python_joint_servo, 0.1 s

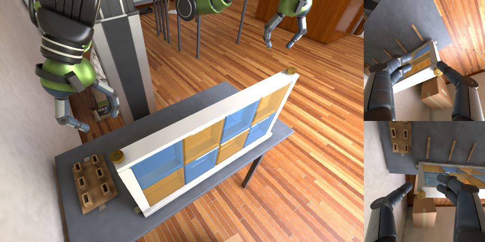R joints -6 12 111 -39 -111 -112, 524 -232 407, 4 8 -100, -19 98 7, 49, tips 0 -34 145, 12 33 147, -12 33 147. L joints 19 11 113 -15 -90 -152, 522 394 408, 1 -8 -100, 64 77 -6, 50, tips 0 34 145, 12 -33 147, -12 -33 146. Torso joints 835. Base. Camera 875 -213 706, -58 34 -74, 53 85 -3
right.servo_j([-0.096, 0.208, 1.944, -0.677, -1.941, -1.960])
right.gripper.move(0.049)
right.move_thumb(0.000, -0.034, 0.145)
right.move_index(0.012, 0.033, 0.147)
right.move_middle(-0.012, 0.033, 0.147)
left.servo_j([0.337, 0.197, 1.964, -0.270, -1.572, -2.660])
left.gripper.move(0.050)
left.move_thumb(0.000, 0.034, 0.145)
left.move_index(0.012, -0.033, 0.147)
left.move_middle(-0.012, -0.033, 0.146)
torso.move(0.835)
base.move(0.000, 0.000, 0.000)

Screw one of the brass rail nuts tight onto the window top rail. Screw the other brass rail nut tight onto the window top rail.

right.servo_j([-0.100, 0.145, 2.048, -0.664, -1.935, -2.061])
right.gripper.move(0.050)
right.move_index(0.012, 0.033, 0.146)
left.servo_j([0.345, 0.157, 2.034, -0.319, -1.634, -2.606])
left.move_thumb(0.000, 0.034, 0.146)
left.move_index(0.012, -0.034, 0.147)
base.move(0.000, 0.000, -0.001)
